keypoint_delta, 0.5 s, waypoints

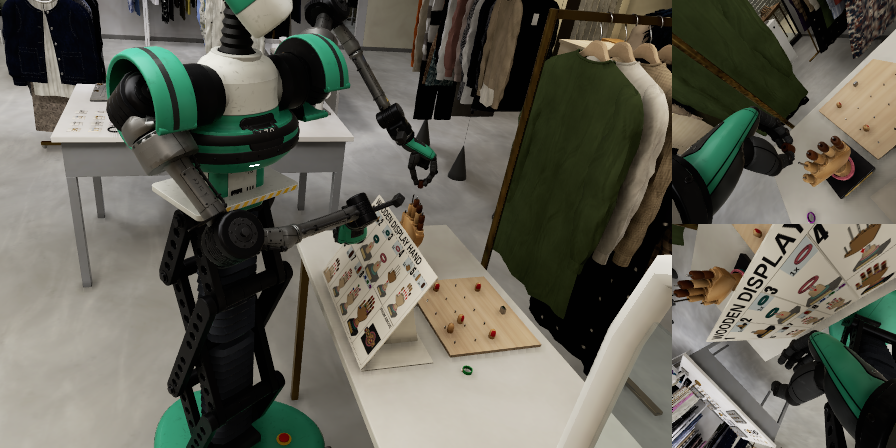R 95 677 1274, -32 12 94, 29 96 -2, 28, tips 15 25 124, 21 69 125, 4 68 125, -12 69 122, -28 71 109. L 318 645 1485, 7 100 1, -100 7 -5, 10, tips 15 -35 124, 24 -59 125, 6 -60 125, -10 -43 56, -22 -42 51. Base. Camera 937, 5 48 88, 100 -10 0

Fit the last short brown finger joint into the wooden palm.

R501499500498497500501506500t500500500m500500500r500500500l500500500 L488516506505499501487501499t501490497i499505498m500503499r500500500l500500500 B500500500
